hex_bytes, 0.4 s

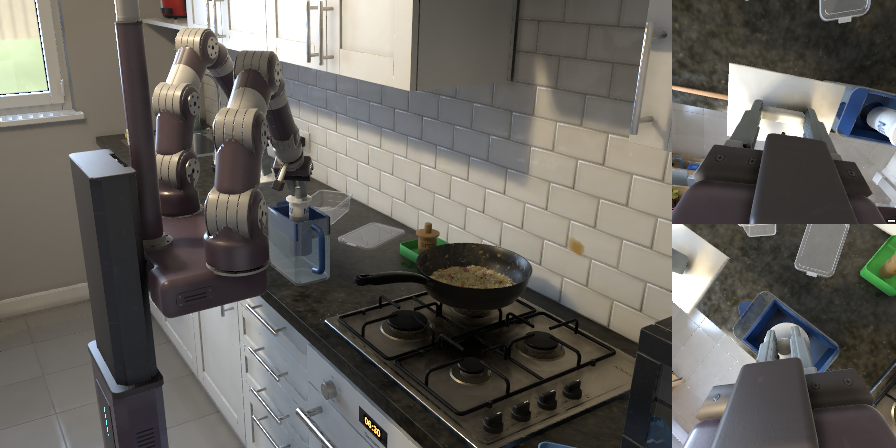R -103 557 1774, 12 81 57, 98 0 -20, 21. L -226 546 1963, 20 97 13, 53 1 -85, 59. Base. Camera 803, 0 35 94, 100 0 0

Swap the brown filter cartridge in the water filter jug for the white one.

721800938800800800FFF80080080080080080079B800800800
